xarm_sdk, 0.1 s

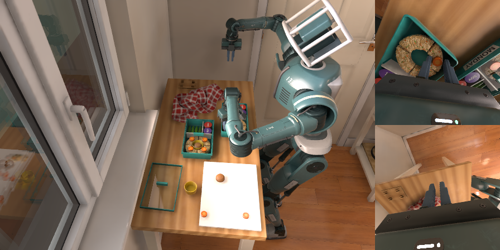R 359 -401 154, -1 -1 -100, -100 1 1, 13. L 363 55 43, 0 0 -100, 87 49 0, 30. Base. Camera 438 1136 1099, 9 -71 -70, -100 -10 -3
right.set_servo_cartesian([358.9, -400.5, 153.5, 179.7, -0.3, -90.8])
right.set_gripper_position(97)
left.set_servo_cartesian([362.9, 54.8, 43.0, -179.7, 0.1, 119.1])
left.set_gripper_position(232)
base.move(0.0, 0.0, 0.0)

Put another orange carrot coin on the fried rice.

left.set_servo_cartesian([361.2, 63.1, 68.4, -180.0, -0.3, 119.1])
left.set_gripper_position(301)
